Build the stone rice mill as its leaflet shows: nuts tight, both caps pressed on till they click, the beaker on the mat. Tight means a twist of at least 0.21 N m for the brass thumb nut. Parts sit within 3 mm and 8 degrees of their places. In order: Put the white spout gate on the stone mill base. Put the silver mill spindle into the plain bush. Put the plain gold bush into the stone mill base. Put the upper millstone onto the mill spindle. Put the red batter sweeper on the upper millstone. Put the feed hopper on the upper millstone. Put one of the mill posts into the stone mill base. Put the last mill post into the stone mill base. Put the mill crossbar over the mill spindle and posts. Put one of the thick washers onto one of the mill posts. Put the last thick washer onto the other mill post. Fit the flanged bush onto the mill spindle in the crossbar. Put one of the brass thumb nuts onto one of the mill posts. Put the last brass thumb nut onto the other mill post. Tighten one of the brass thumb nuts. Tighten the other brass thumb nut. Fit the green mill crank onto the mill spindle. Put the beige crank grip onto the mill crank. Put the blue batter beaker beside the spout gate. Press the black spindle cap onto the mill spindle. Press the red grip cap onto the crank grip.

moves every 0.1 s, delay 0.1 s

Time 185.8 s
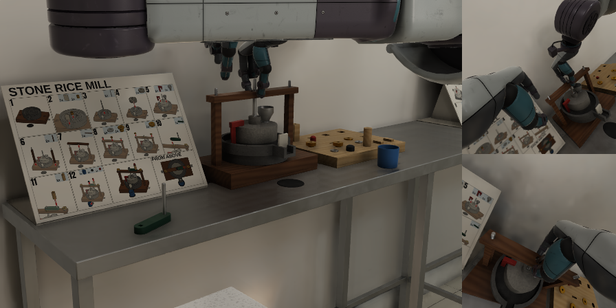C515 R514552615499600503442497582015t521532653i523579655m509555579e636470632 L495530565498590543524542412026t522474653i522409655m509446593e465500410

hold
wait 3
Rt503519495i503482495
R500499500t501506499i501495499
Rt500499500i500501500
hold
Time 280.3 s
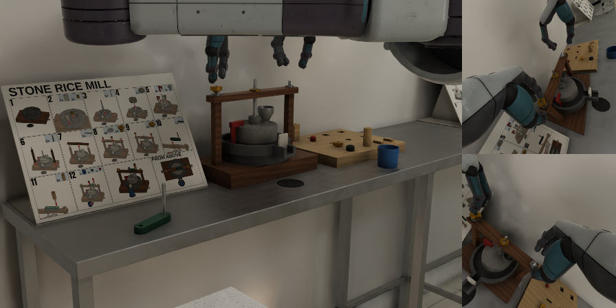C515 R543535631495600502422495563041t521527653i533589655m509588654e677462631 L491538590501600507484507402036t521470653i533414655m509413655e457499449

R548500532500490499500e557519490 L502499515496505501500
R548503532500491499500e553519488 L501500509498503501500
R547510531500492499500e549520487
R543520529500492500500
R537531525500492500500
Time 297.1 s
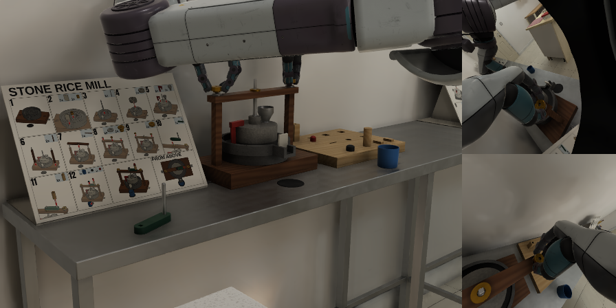C515 R539547634500600501521499598018t521539653i534577655m508578654e643472634 L491546596500600502401500486020t522462652i534421654m509424653e463513488

R500500499500482499500t500499500i500501500m500501500e516496501 L498499500500481500500t500500501i500499500m500499500e494497481
R500500500500465500500 L499500499500464500500t500501500m500499500
R502500500500453500500t500500499i500501500m500502500e552503504 L500499498500452500500i500499500e488494451
R503500500499449501500t500499500i500501500 L502499498501449500500t501501499i500499500m500499500e488478448
R502499501499451501500t499497500i500503500m500504500 L502498499502451500500t501502500i500497500m500497500e490462452
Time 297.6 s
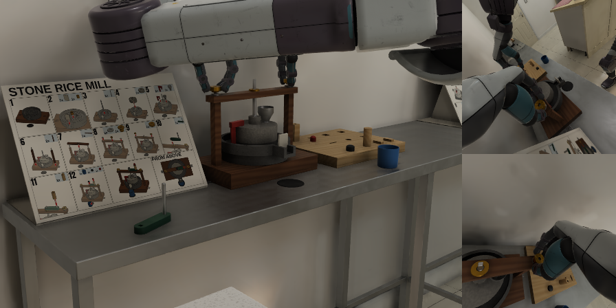C515 R539547634502600501482499598023t521536653i534579655m508580654e654471635 L490546596499600500415500448023t521464653i534419655m509422654e460512477

R502500502499455502500i500504500 L502500499502455499500t501502500i499497500e493466460
R501501501499459502500m500502500e540506498 L501501499502459499500
R501501501499461502500t500499500e531504497 L501502499502461499500i499500500m500498500
R500498501499463501500m501500500 L501499500502463500500i500501500
R501499501499464501500 L501500499501464500500
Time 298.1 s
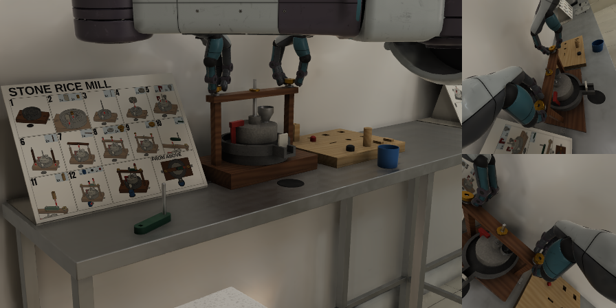C515 R539548633501600501419500558029t520533653i534583655m508583654e674474635 L491545596499600501474501403029t522466653i533416655m509419654e457498460

R501500501499465501500e512510500 L501501500501465501500t499501500m500499500
R500500503499466502500 L502500501501466501500
R499500503499466501500t501500500 L502500501500466501500
R500501502499466501500 L502501500500466500500
R500500501499464500500e490547507 L502501500500464501500e503493526
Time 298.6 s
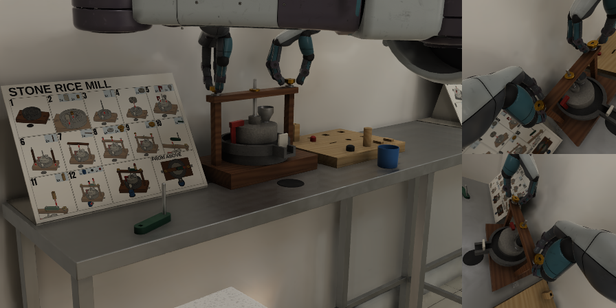C515 R540547634500600501400500502029t521533653i534583655m509583654e679479635 L491545596499600501533502406030t521467653i533417655m509417654e457496462

R500500502498462500500 L502501501500462501500
R501501502498459499500 L502500502499459501500
R500499502499454500500 L501500502499455501500e510494548
R499500500499449499500 L501500501499450501500
R498499500499452499500 L501500501499453501500e516490553
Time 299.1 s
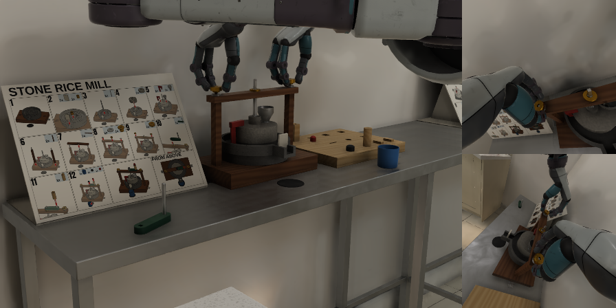C515 R540547634500600501421500439029t521533653i534583655m509583654e670496638 L492545596500600502585501447030t521467653i533417655m509417654e460494479

R498500500499462499500 L502501502498462501500e515481543
R499500500499476499500 L500499501498476501500e512475528
R500499499500489499500 L501498500499489501500
hold
hold
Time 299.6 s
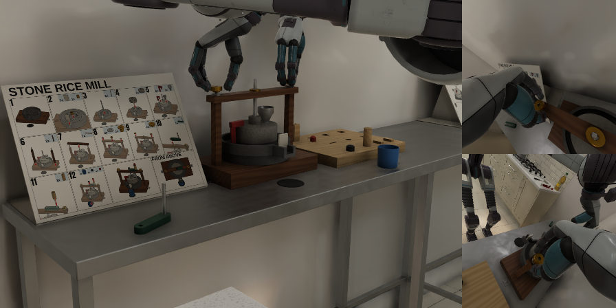C515 R539547635500600499465499406029t521533653i534583655m509583654e653499638 L492545597499600501600501500030t521467653i533417655m509417654e465487495

hold
L500501500
hold
hold
R500500500
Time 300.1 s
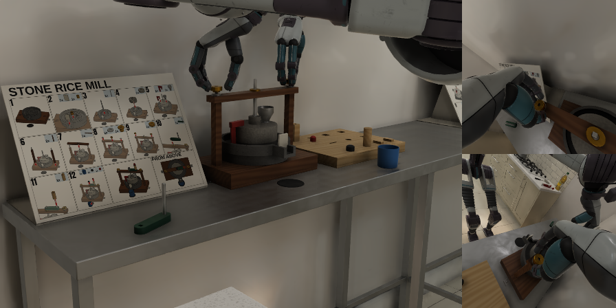C515 R539547634500600499465500406029t521533653i534583655m509583654e652499638 L492545597499600500600501500030t521467653i533417655m509417654e465487495

hold
R500501501
hold
hold
Rt500501500i500496499m500498500 Lt500499501i500503500m500501501e501496501
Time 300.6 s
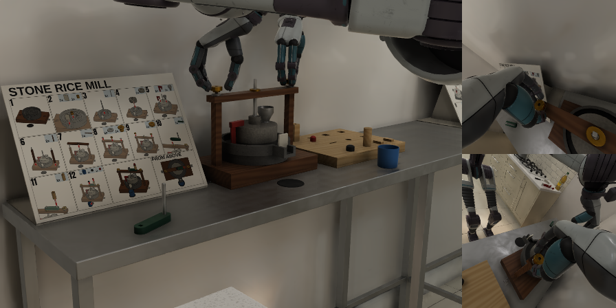C515 R539547635500600499465500406029t521533653i534583655m509583654e652499638 L492545597499600500600501500030t521467653i533417655m509417654e465487495

R500500499t500504500i500494499m500496500 L499501501t500496501i500506500m500504501e502492502
Ri500494500m500496500 Lt500496500m500505500e501492500
Ri500496500m500495500 L499500500t500494500i500506500m500506500
Rt500498500i500501500m500495500 Lt500499500i500506500m500501500
R499501500500503500500m500499500 L499500500500503500500t500496499i500502499m500502499
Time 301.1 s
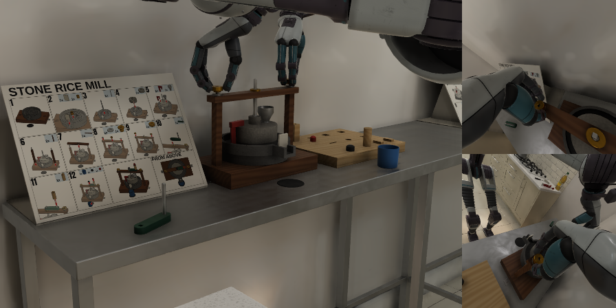C515 R539547634500600500465500406023t521535653i534579655m509579654e652499638 L492545597499600500600501500023t521464654i534422655m509420655e466484495

R500501500500518500500t501507499i499496499m500499499 L499501500500518500500t501488497i499504498m500505497
R500502500500535500500t501514497i499493498m500497498e537496501 L499501500500535500500t502482495i499506497m500508497
R502500500500546500500t501512497 L500500498500545500500t501486496i499506498m500506498e485499452
R502499499500548501500t502511497i499493498m499495498 L501500497500548500500t501485496i499507498m499507498
R501499500501546502500t502512497m499494498 L499500498501546500500t501484496i499508498m499508497
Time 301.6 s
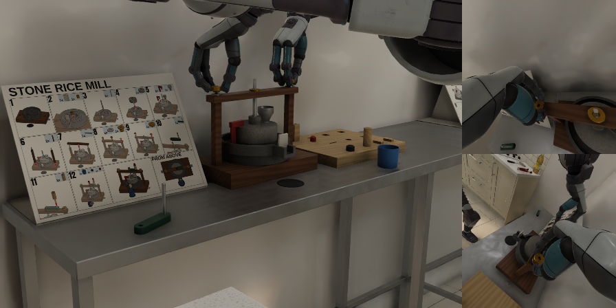C515 R539548634501600500432501427021t520536653i534578654m509578654e663497638 L492545597499600500592501462020t522462653i534424654m509421655e462484485

R500501500500542502500t503514496i498492498m499493497 L498501499501543499500t501483495e490509454
R500499500500539502500t503516496i498491498m500492497 L498500499501539498500
R500500500500538501500e519480496 L499500499501538499500e495505466
R500499499501537501500 L499500499501537499500
R500499499501537501500e506489498 L498500499501537499500
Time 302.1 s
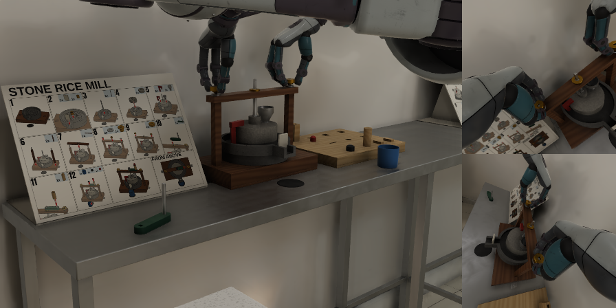C515 R539548634500600499400500490020t521537653i534577655m509577654e678490636 L492545596498600500544501410019t522462653i534424655m509421655e458487465

R500500500501537501500 L498500500501536498500
R500500501501537500500 L498500500500537498500e499508493
R500500501501536500500 L498500501500537499500
R499500500501536500500 L498501501500537499500
R500501500501538499500 L499501501500538499500e500530514
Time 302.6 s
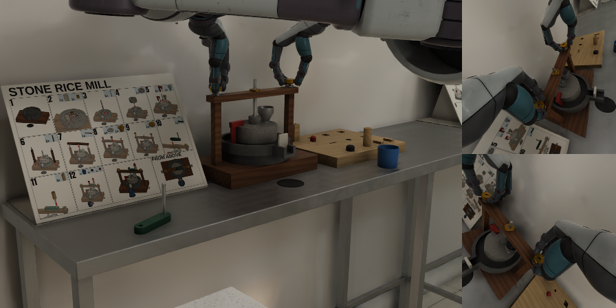C515 R539548634500600500414500551020t521537653i534577655m509577654e678486636 L491545596498600501482501402019t522462653i534424655m509421655e457490460

R499500500501541499500 L500501501500541499500e502546524
R499500501501544499500 L499501501499543499500e505553532
R498500500501549499500e447491501 L499501501499549499500e510548546
R499500500501554498500 L499501501499554500500
R499500500502548498500e444495497 L500501501499549500500
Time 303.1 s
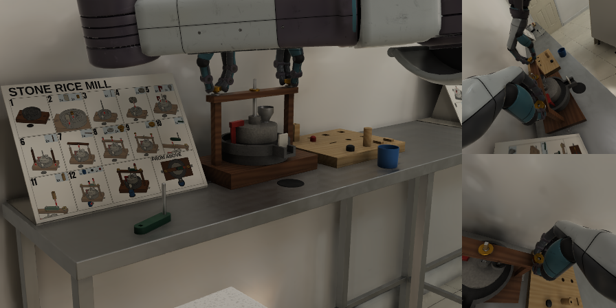C515 R539548634499600500469500595020t521537653i534577655m509577654e661483637 L491545596499600502422501437019t522462653i534424655m509421655e459510472

R500500499502536498500e457490495 L500500501498536500500
R501499499501520498500 L501500500498520500500e507499524
Re489494498 Lt500484495i498509497
L501502499499502501500
hold
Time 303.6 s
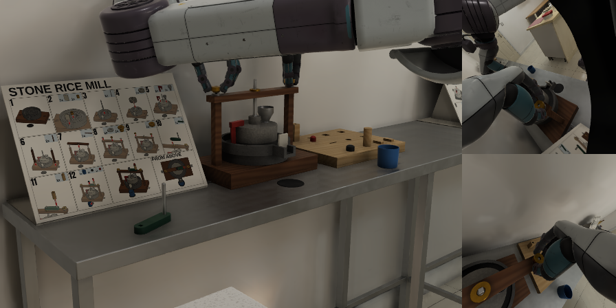C515 R539548634500600501521499598020t521537653i534577655m509577654e644481636 L491546596501600502401501486019t522462653i534424655m509421654e463513488

R499500501
hold
Rt503514497i499492498m499494498 L500500500t500486496i499507498m500507497
R500499499t501506499i500497499m500498499 L499500500t500494499i500503499m500503499
R500499499500499500500t500499500i500501500m501500500 L498500500500499500500t500501500i500499500m500499500
